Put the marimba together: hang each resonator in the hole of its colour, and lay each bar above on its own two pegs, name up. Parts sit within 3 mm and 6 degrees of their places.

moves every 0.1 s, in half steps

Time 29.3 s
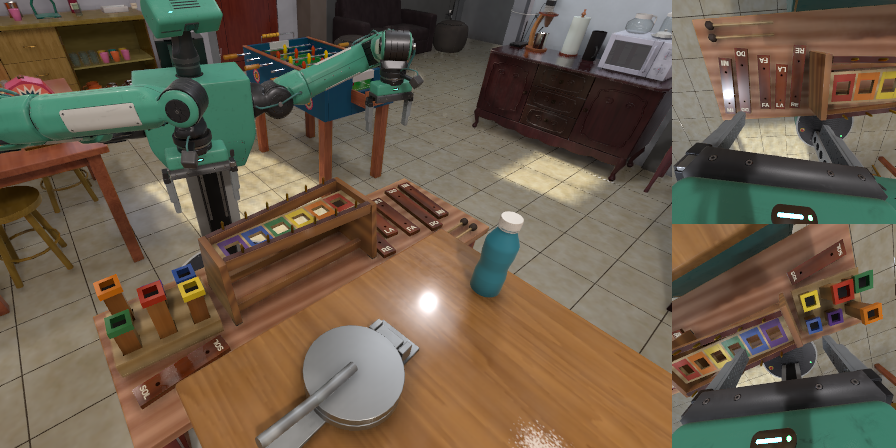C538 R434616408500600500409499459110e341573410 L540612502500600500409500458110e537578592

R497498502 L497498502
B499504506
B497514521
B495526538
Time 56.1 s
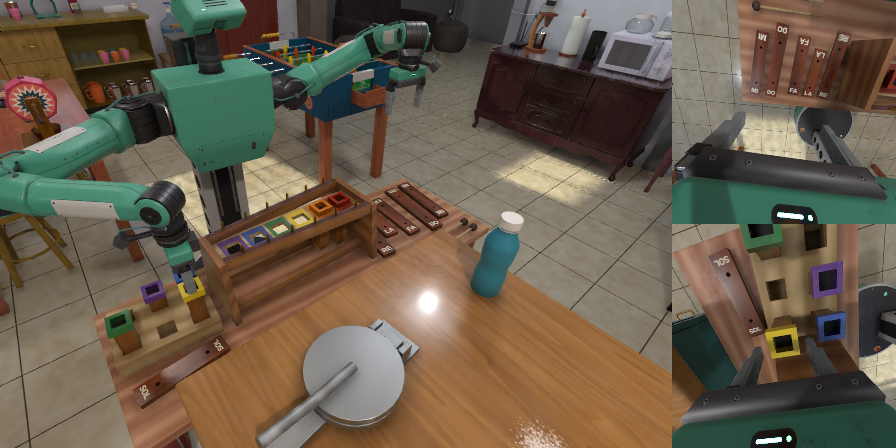C538 R417660392499600500446500584063e326608409 L557612536500600500417500445110e539578625

R500530500499500498500
R500536500
R499530503
R499516503500500500477
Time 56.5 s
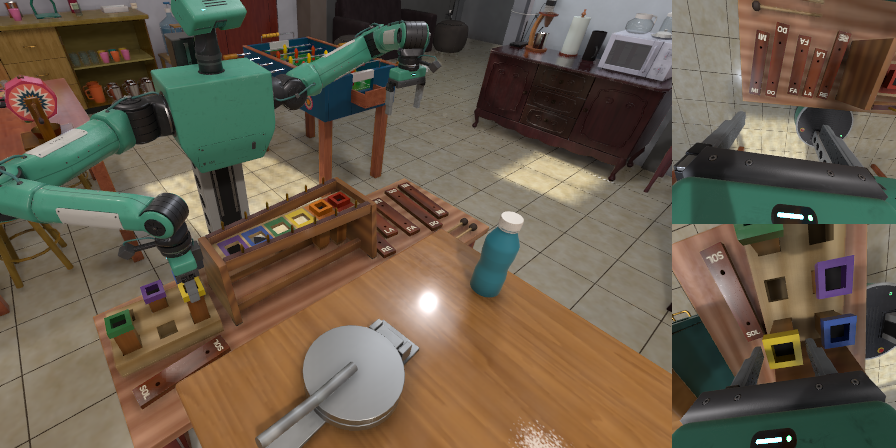C538 R417668392500600500446500584063e326611409 L557612536500600500417500445110e539578625

hold
R498500501
hold
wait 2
R498496501
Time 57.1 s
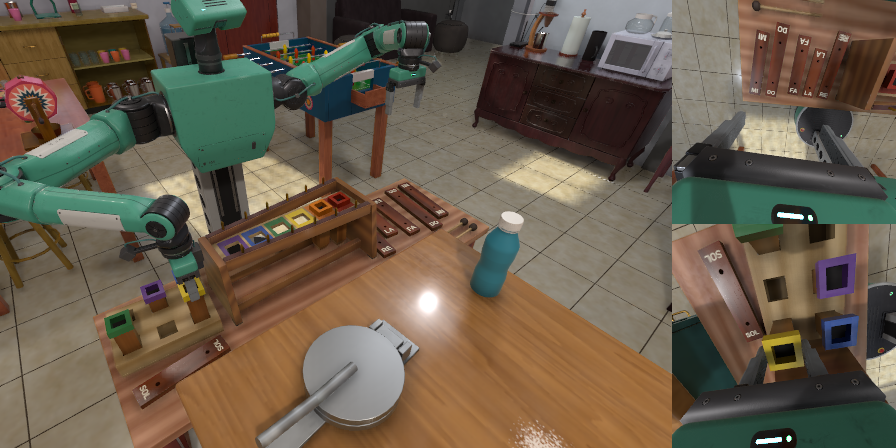C538 R417668392500600500446500584048e326612409 L557612536500600500417500445110e539578625

R498482501
R498460501
R498430501
R498406501
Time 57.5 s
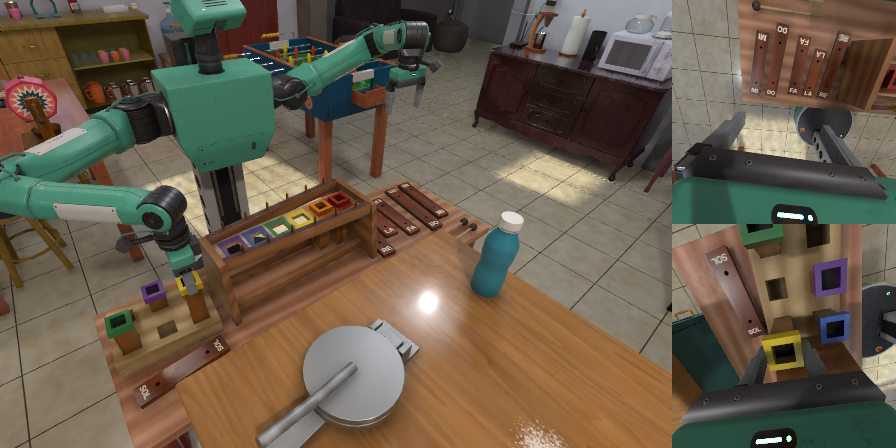C538 R417660392500600500446500584048e326609409 L557612536500600500417500445110e539578625

R498394501
R498390501
R498390501
R499390503
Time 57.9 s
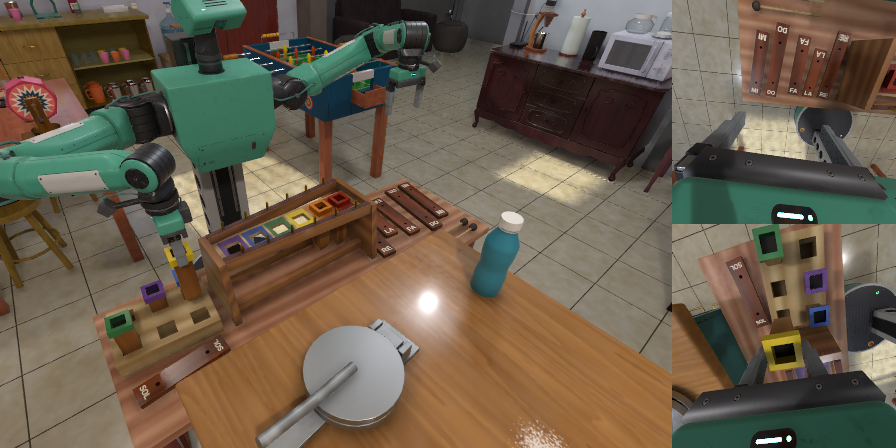C538 R417637392500600500446500584048e327601409 L557612536500600500417500445110e539578625

R508392509
R518396519
R535410537500498500500
R550426554
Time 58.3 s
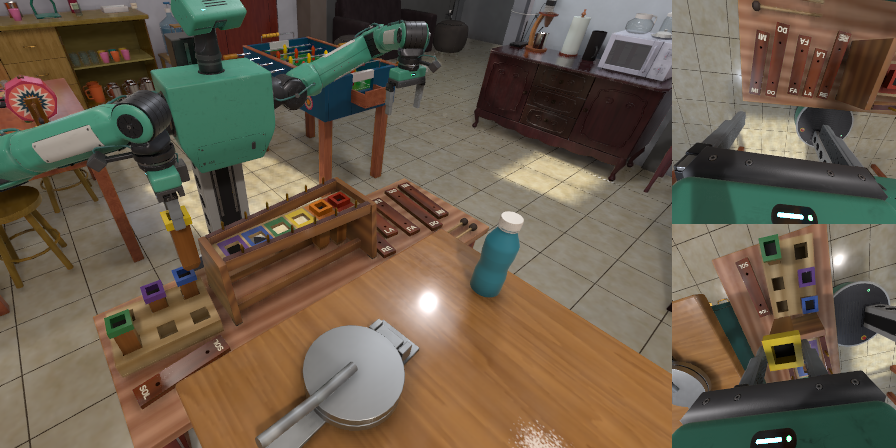C538 R420618395500600500446500584048e335592408 L556612536500600500417500445110e539578625

R563454565500496500500
R570478573500496500500
R575496577500496500500
R575506577500496500500
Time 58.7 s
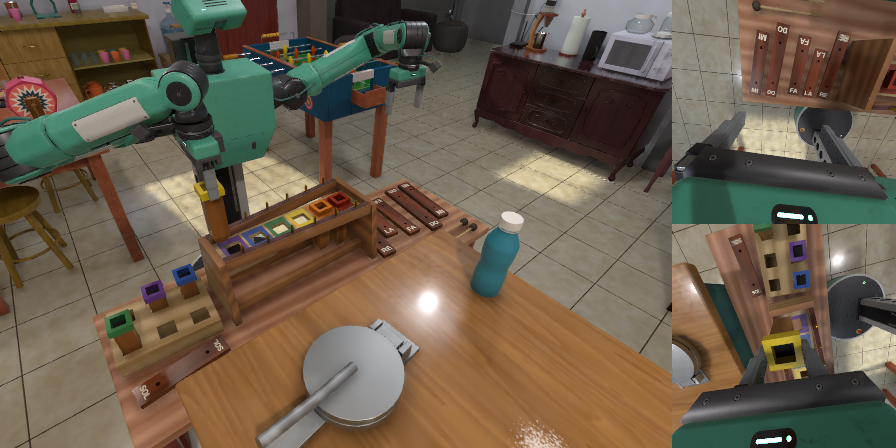C538 R437609412500600500444500583048e350587408 L557612536500600500417500445110e539578625

R575512577500496500500
R573512578501496497500
R573512578501496497500
R572512576500496500500
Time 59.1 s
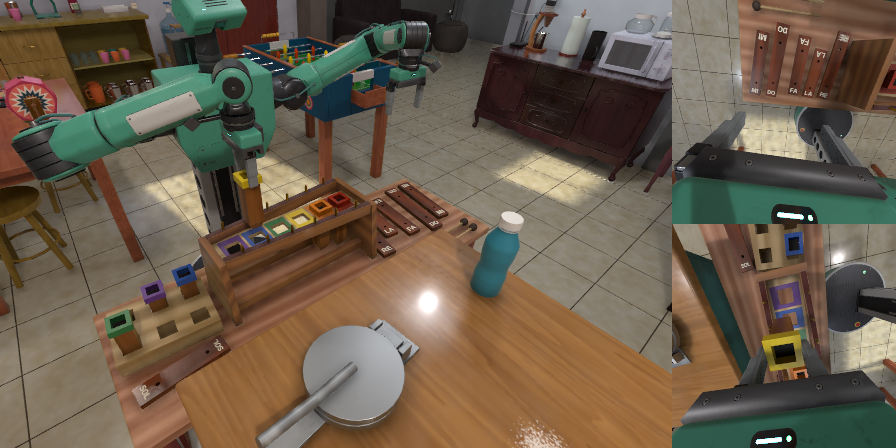C538 R454612428500600500441500581048e367585409 L557612536500600500417500445110e539578625

R574514575500496500500
R574516575
R570520573500498500500
R561522566
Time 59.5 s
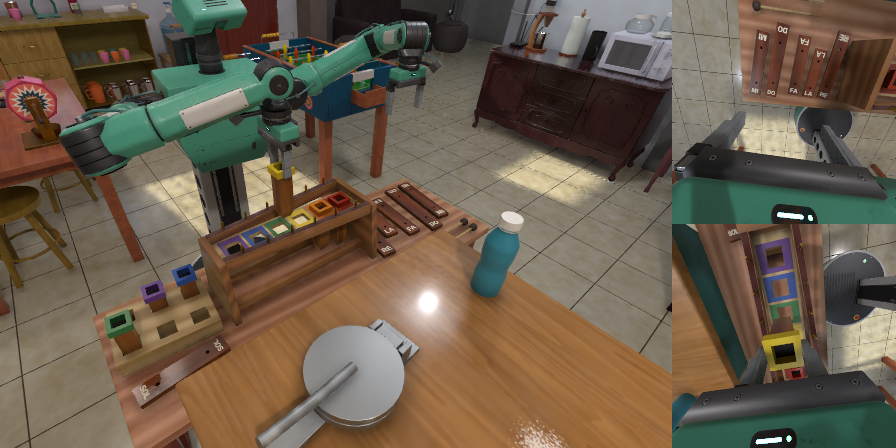C538 R470616444499600499439500580048e386584413 L557612536500600500417500445110e539578625

R547524549501498497500
R528522532
R511516515
R501508506500500500500
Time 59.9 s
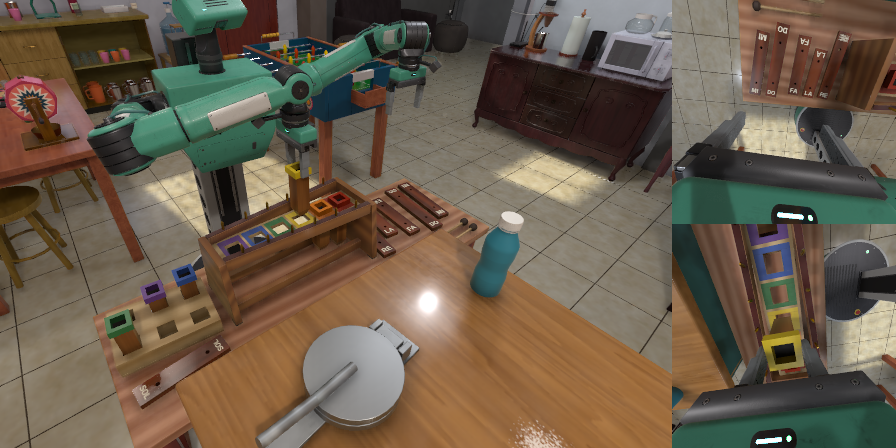C538 R478621452500600500439500579048e394586416 L557612536500600500417500445110e539578625

R498502501
hold
hold
hold
R496500500
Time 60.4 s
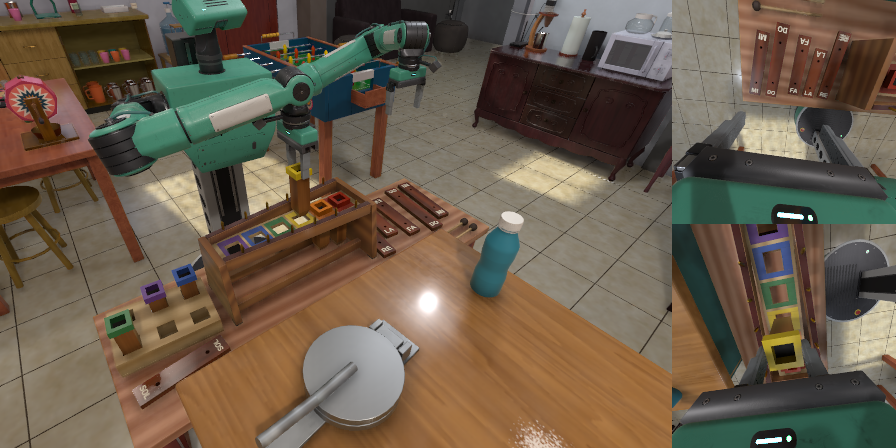C538 R478622452500600500439500579048e395586416 L557612536500600500417500445110e539578625

R497512502
R498526501
R498536501
R496540500
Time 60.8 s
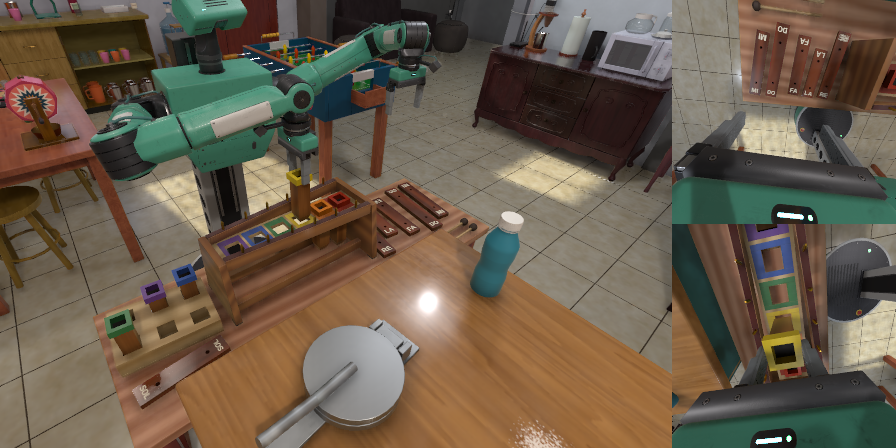C538 R478627452500600500439500579048e395589415 L557612536500600500417500445110e539578625

R496548500
R498558501
R498570501
R498578501
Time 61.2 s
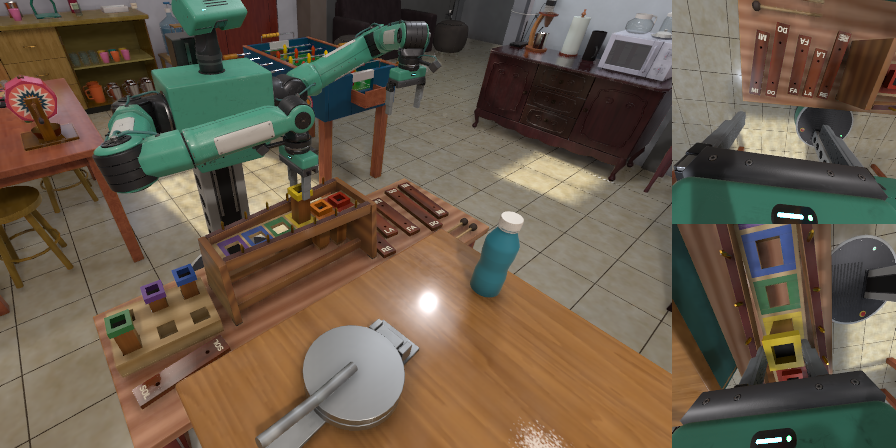C538 R478638452500600500439500579048e394596414 L557612536500600500417500445110e539578625

R497578499
R496572500
R496554500
R498536501
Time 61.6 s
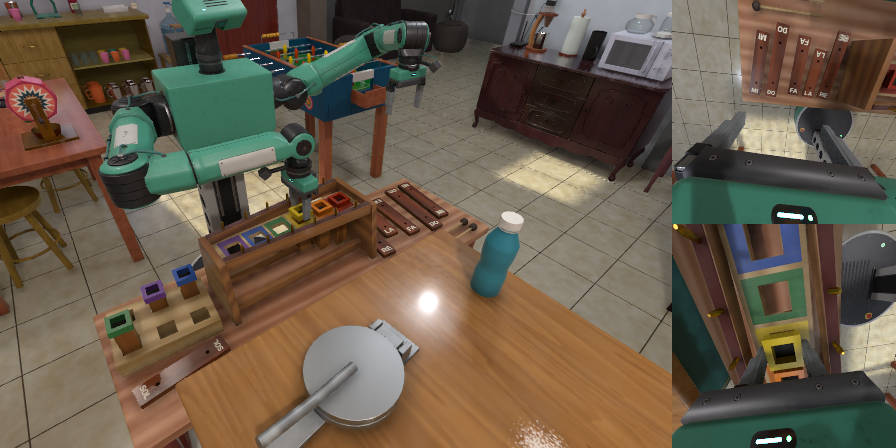C538 R478655452500600500439500579048e394605413 L557612536500600500417500445110e539578625

R498518501
R498508501
hold
hold
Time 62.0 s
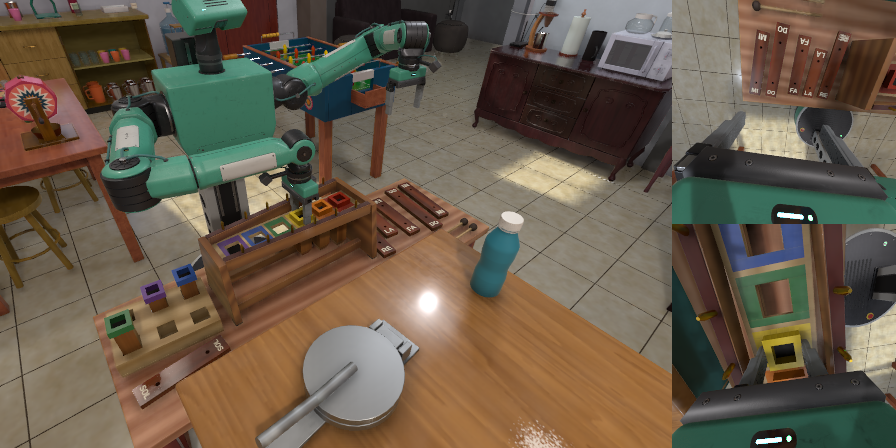C538 R478658452500600500439500579048e394606413 L557612536500600500417500445110e539578625

R496500500500500500510
R496500500500500500507
hold
R498498501
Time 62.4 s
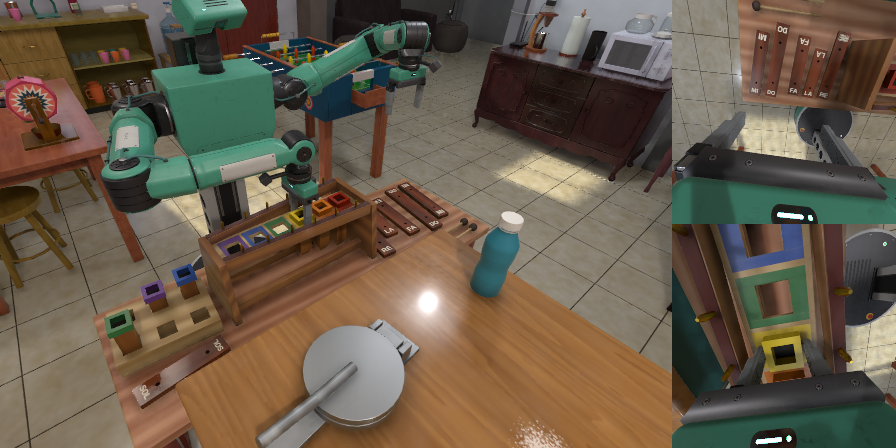C538 R478659452500600500439500579055e394606413 L557612536500600500417500445110e539578625

hold
hold
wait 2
R497496499
R496482500
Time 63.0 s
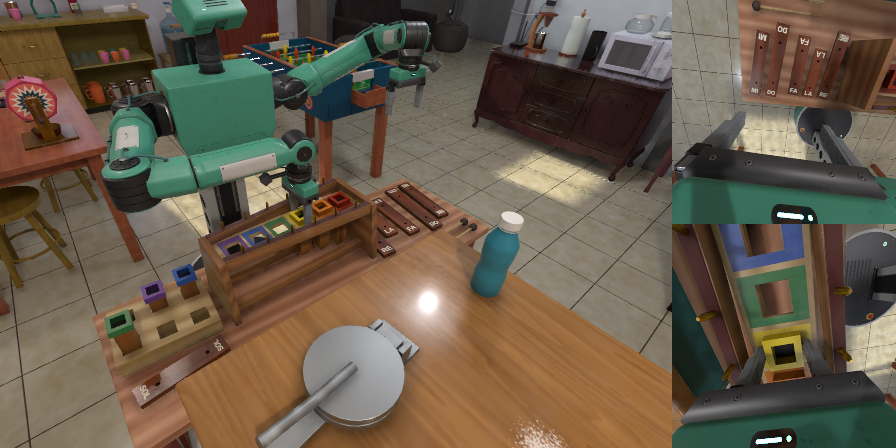C538 R478658452500600500439500579055e394606413 L557612536500600500417500445110e539578625

R495462499
R489436493
R478418483
R459422469500502500500
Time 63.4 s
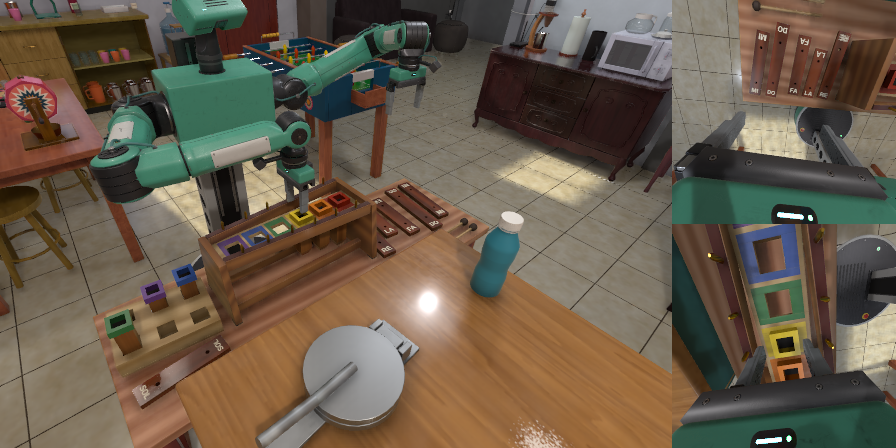C538 R476646450500600500439500579055e392600412 L557612536500600500417500445110e539578625

R442438455500502500508
R429464442
R422486434500502500500
R420504433
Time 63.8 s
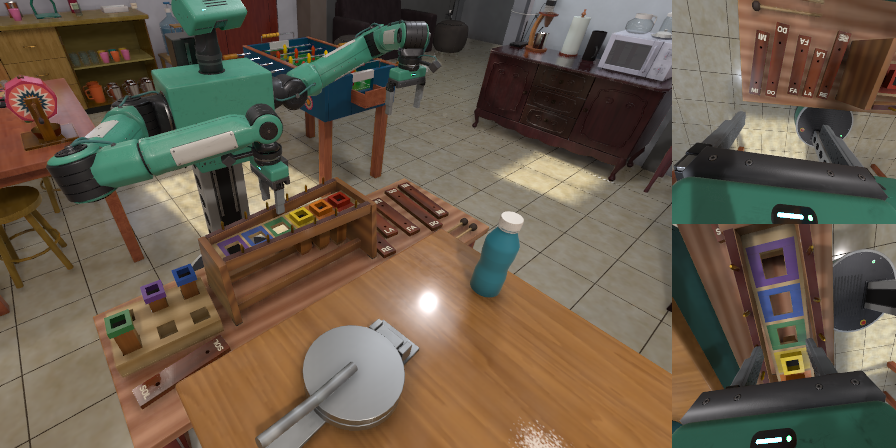C538 R460638436500600500440500580063e375597408 L557612536500600500417500445110e539578625

R418512434500502500500
R418516434500504500500
R419516432
R419518432500502500500
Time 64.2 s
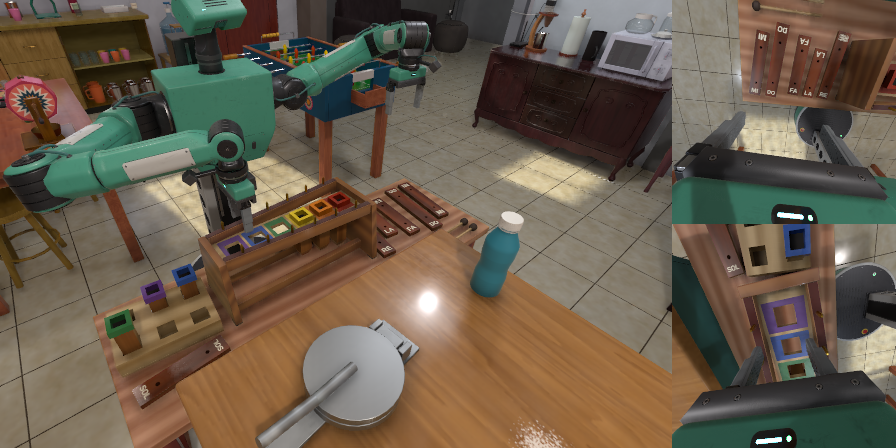C538 R443642422501600500441500581063e355601405 L557612536500600500417500445110e539578625

R420518433500502500500
R420516433498504501500
R420516433
R417518433501502502500
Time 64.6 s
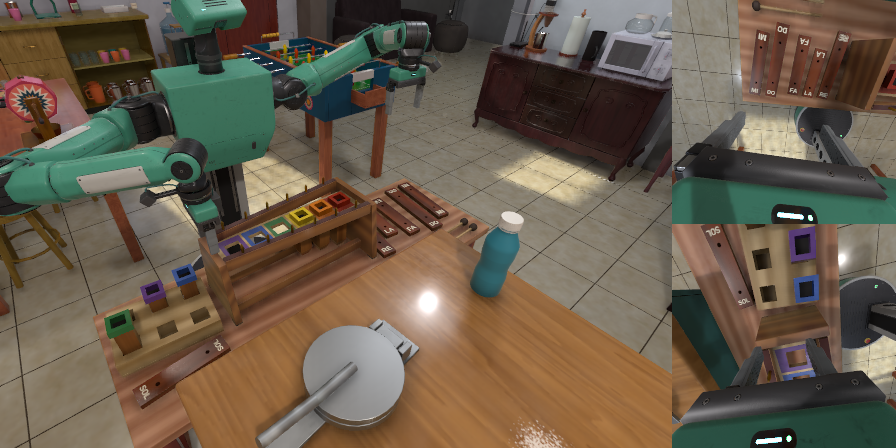C538 R426646407500600500443500582063e336605407 L557612536500600500417500445110e539578625

R419516432500502500500
R420516433500502500500
R420516433500504500500
R420518433
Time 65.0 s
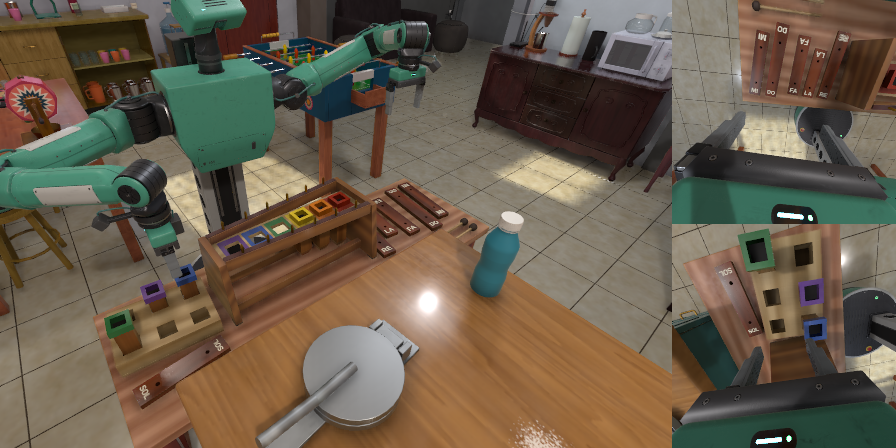C538 R408650392500600501445500583063e320608411 L556612536500600500417500445110e539578625

R420518433498502501500
R420520433498502501500
R422524434
R428534440500502500500
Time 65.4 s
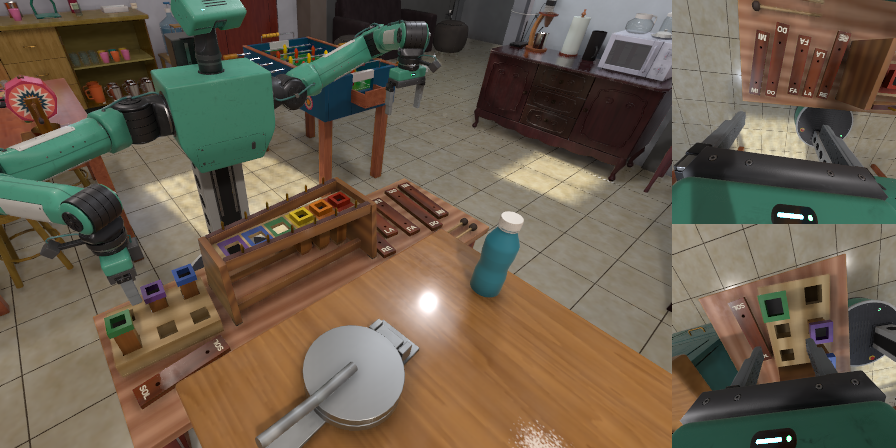C538 R394654379500600500446500584063e309610416 L556612536500600500417500445110e539578625

R438540448
R457538465
R475534480
R489522493
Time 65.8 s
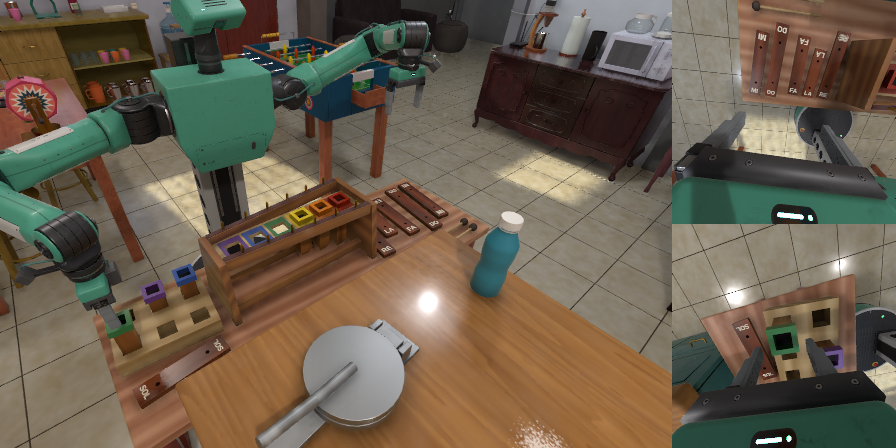C538 R384662371500600501446499584063e304613419 L556612536500600500417500445110e539578625

R496512500
hold
hold
hold
R501506502
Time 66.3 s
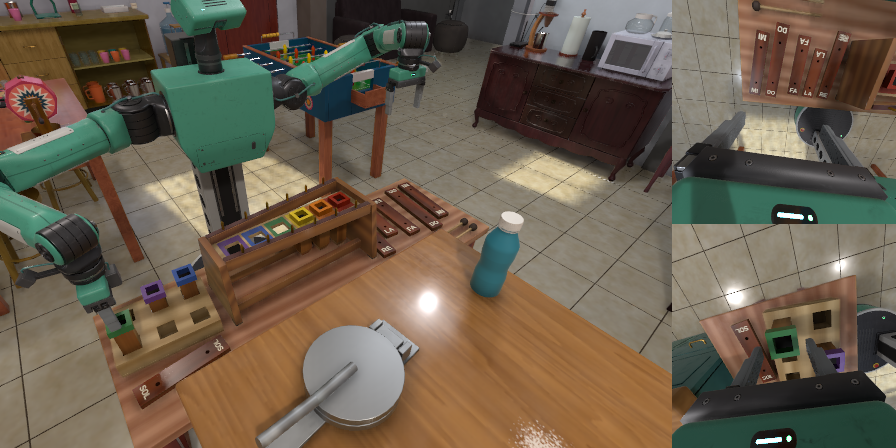C538 R383664371500600500446500584063e304613419 L556612536500600500417500445110e539578625

R501518502
R501528502497500499500
R501534502
R501528502
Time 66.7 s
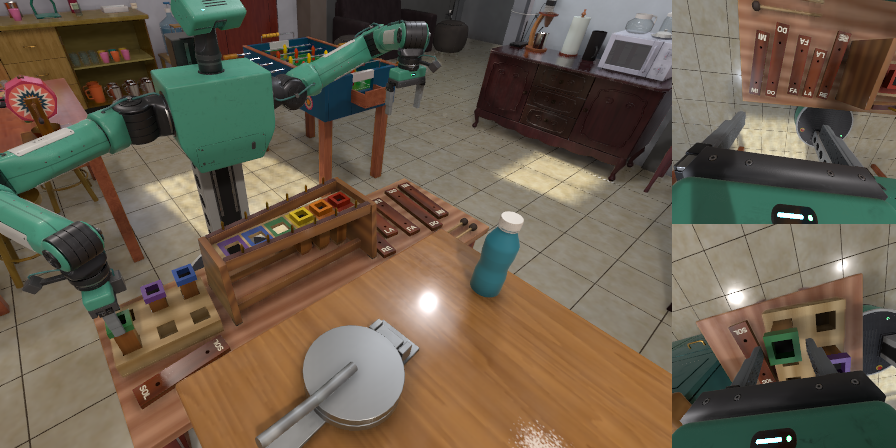C538 R384670371500600499446501584063e304615419 L556612536500600500417500445110e539578625

R500516500500500500477
hold
hold
hold
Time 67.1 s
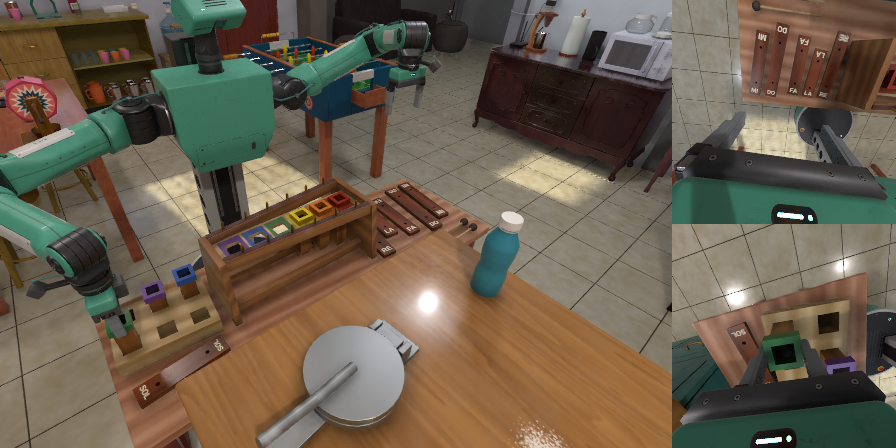C538 R384672371500600499446501584048e304616419 L556612536500600500417500445110e539578625

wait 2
R499496503
R499480503
R498460501
R498432501
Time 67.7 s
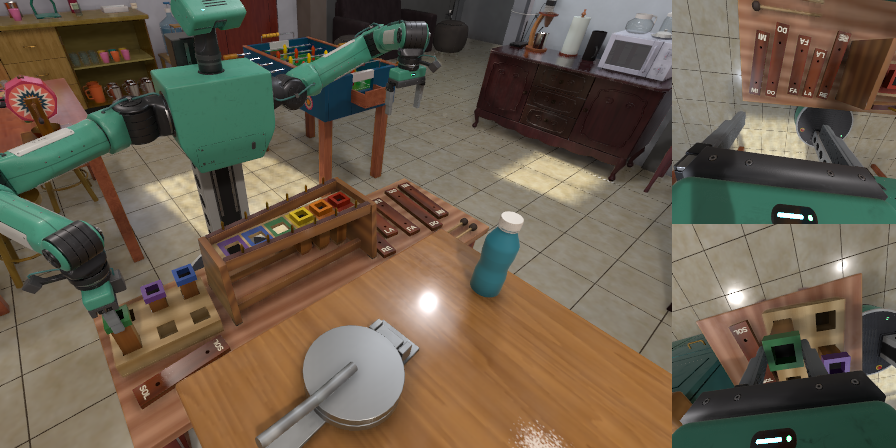C538 R384667371500600499446500584048e304615419 L556612536500600500417500445110e539578625

R498408501
R501396502
R505392504
R512394514
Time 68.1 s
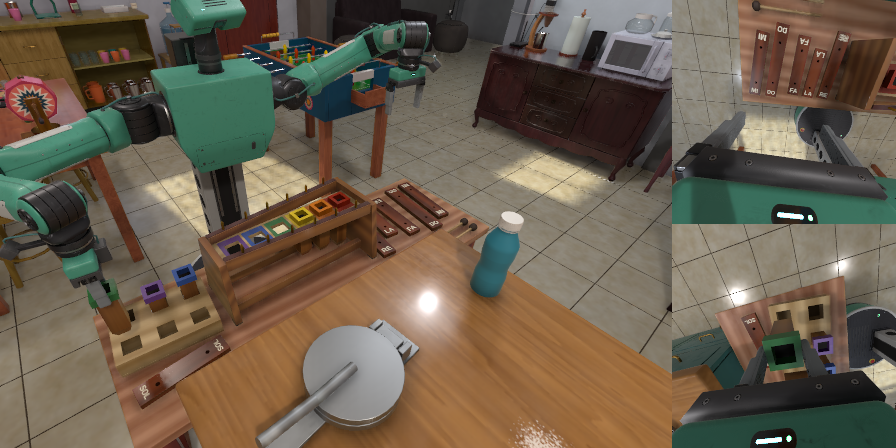C538 R385645371500600499446501584048e305610418 L556612536500600500417500445110e539578625

R524398525
R538410538500498500500
R554424550
R566442559500498500500
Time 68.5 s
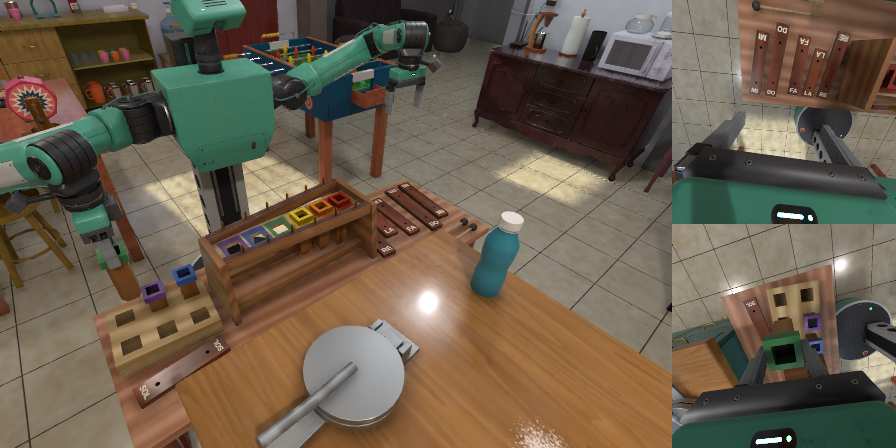C538 R394626380500600499445501584048e312604415 L556612536500600500417500445110e539578625

R573462566501496502500
R576478571
R579486572502498499500
R579490572502496499500
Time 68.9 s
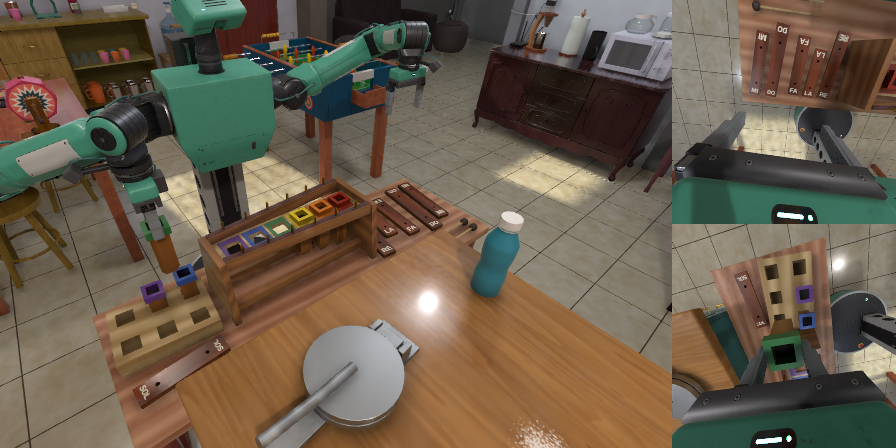C538 R412622395500600500444500583048e325601410 L557612536500600500417500445110e539578625

R579490572
R577490573500498500500
R577490573499496498500
R577492573
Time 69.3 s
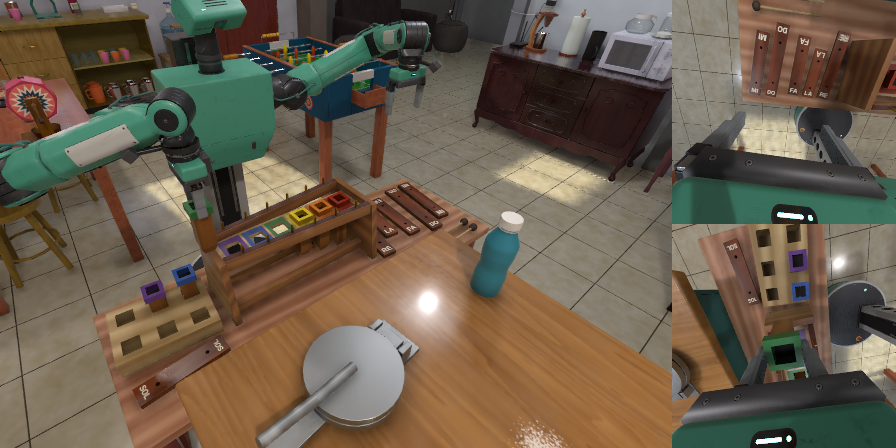C538 R429620410500600499441500581048e340599406 L557612536500600500417500445110e539578625

R579492572502498499500
R579490572502498499500
R579490572500496500500
R577494573
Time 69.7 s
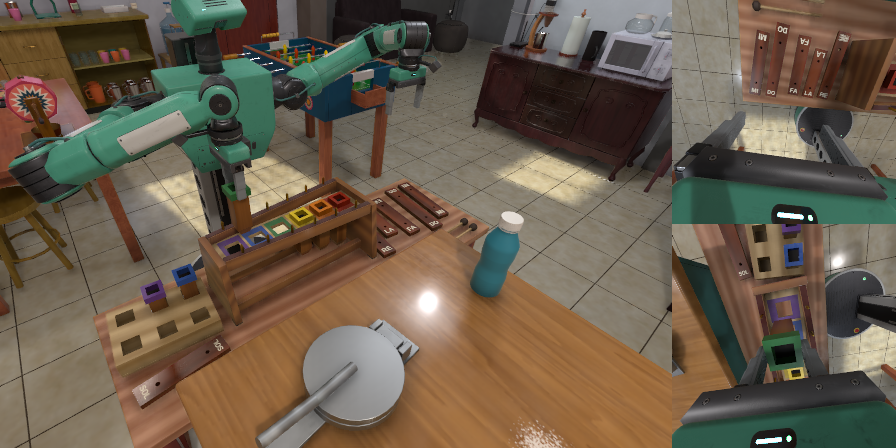C538 R447619426499600500440500580048e360596406 L557612536500600500417500445110e539578625

R576498571500498500500
R574506568502498499500
R566516561
R546526543
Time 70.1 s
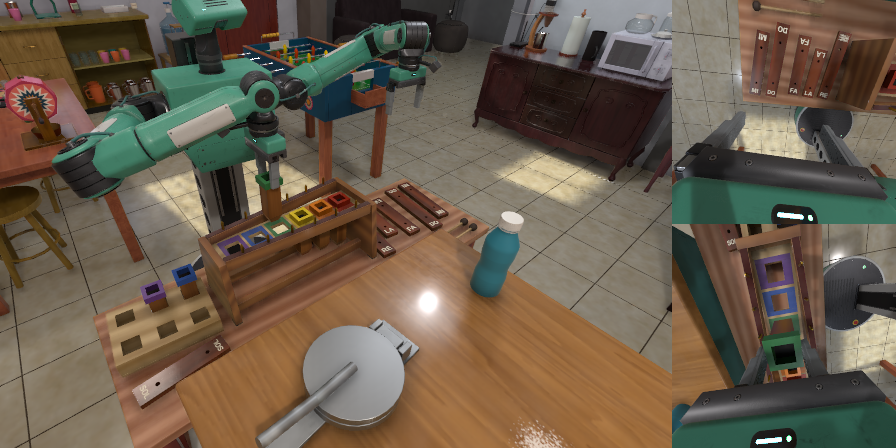C538 R463621440499600500439499579048e378595409 L557612536500600500417500445110e539578625

R524528525
R507522512
R499512503
hold
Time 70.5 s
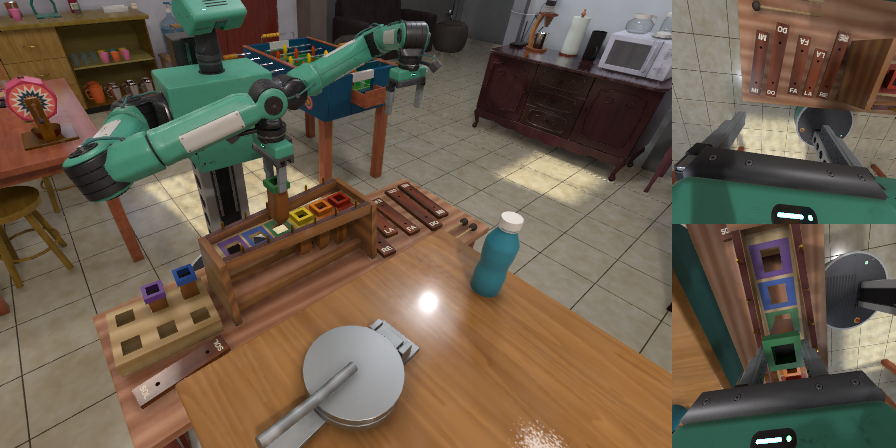C538 R465626442499600500439499579048e382597409 L557612536500600500417500445110e539578625

hold
hold
R496506500
R497518499
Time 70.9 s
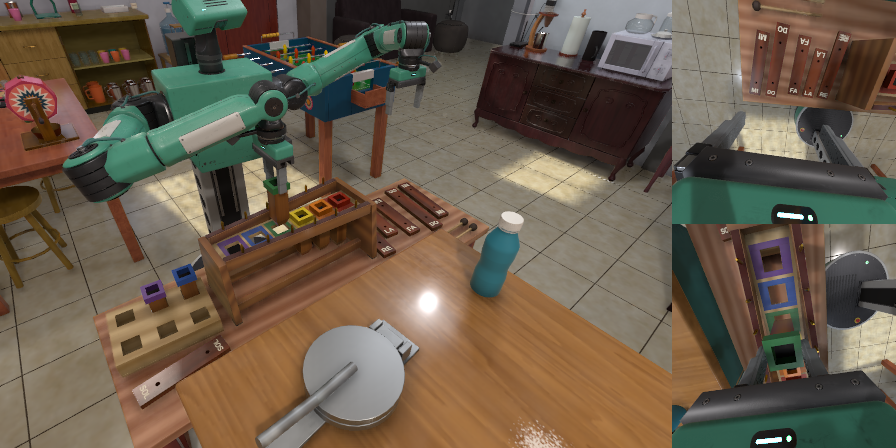C538 R465627442499600500439500579048e382598409 L557612536500600500417500445110e539578625

R497528499497500499500
R497534499
R496540500
R496546500
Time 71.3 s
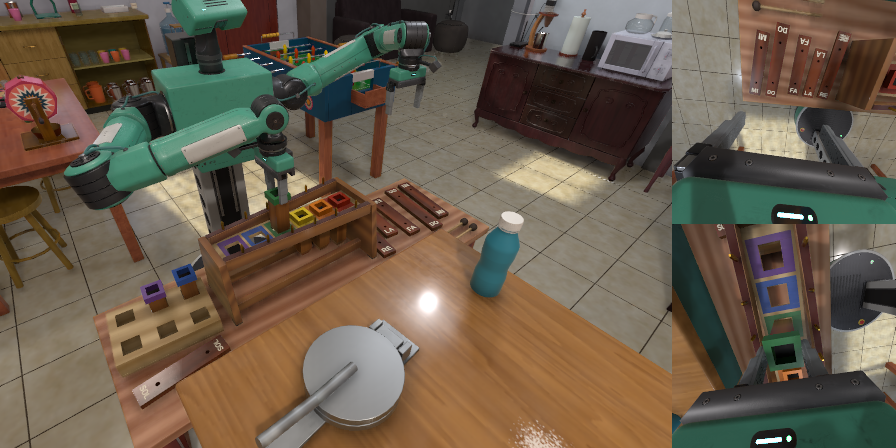C538 R465635441500600499439501579048e381602408 L557612536500600500417500445110e539578625

R497554499
R498568501
R498572501
R498568501
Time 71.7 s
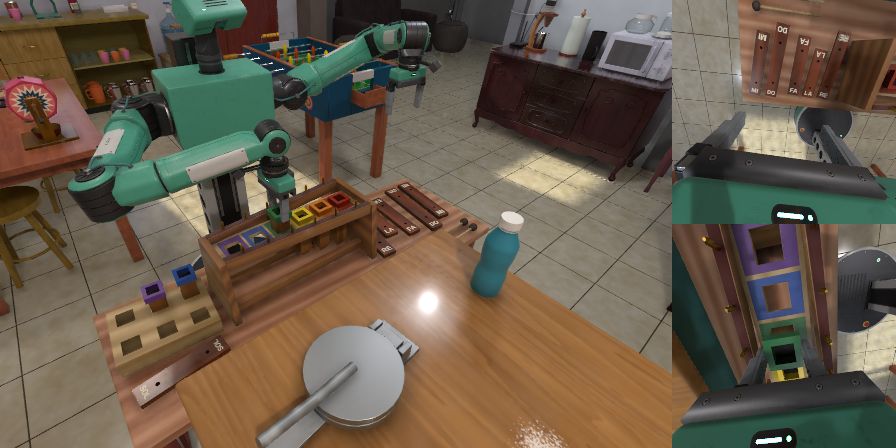C538 R465650441499600499439500579048e380609408 L557612536500600500417500445110e539578625

R498556501
R498540501
R497522499
R497512499
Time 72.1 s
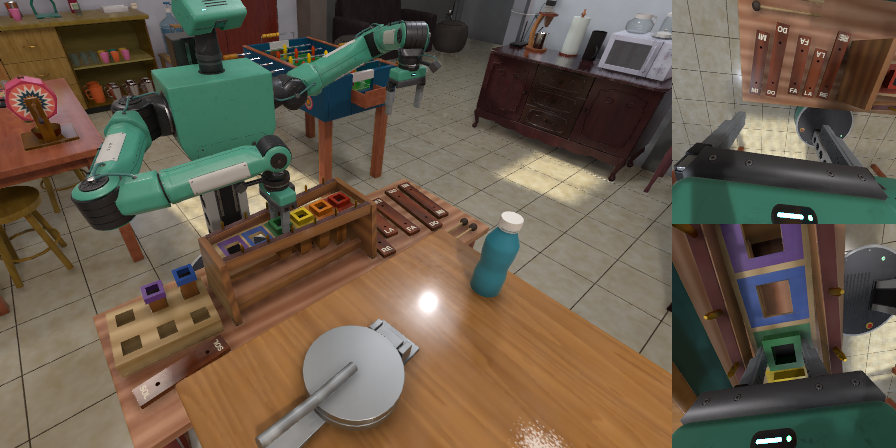C538 R465658441500600499439500579048e379614408 L557612536500600500417500445110e539578625

hold
hold
R498500501500500500510
R498500501500500500507
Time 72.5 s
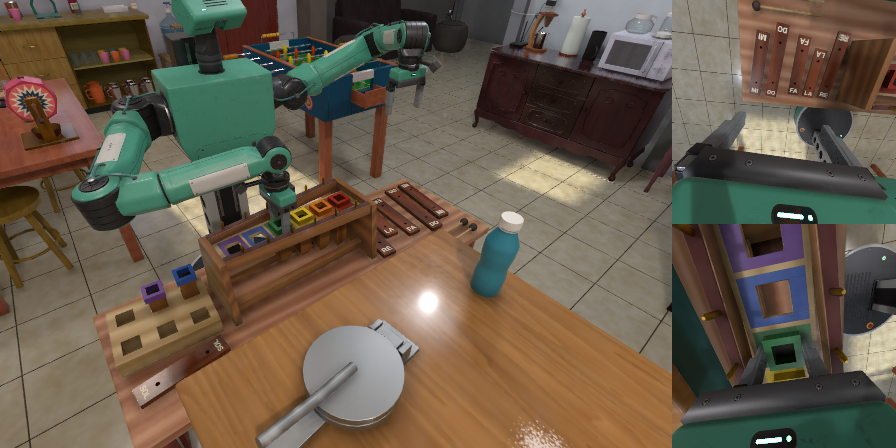C538 R465658441500600499439501579050e379615408 L557612536500600500417500445110e539578625

hold
hold
hold
hold
R496494500
